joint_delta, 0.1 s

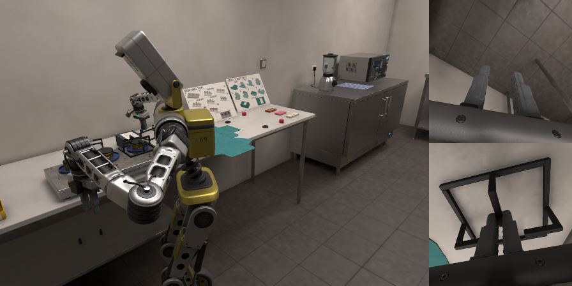R joints 68 93 -87 46 -88 77 -89, 196 -774 68, -15 -14 -98, 69 -72 0, 8. L joints 55 72 -41 128 91 -108 102, 332 300 163, 0 0 -100, -77 63 0, 30. Torso joints 437. Base. Camera 83 1168 702, -17 -91 -37, -98 19 -3

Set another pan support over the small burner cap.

R515516531524467534510492 L498504501500501503497500
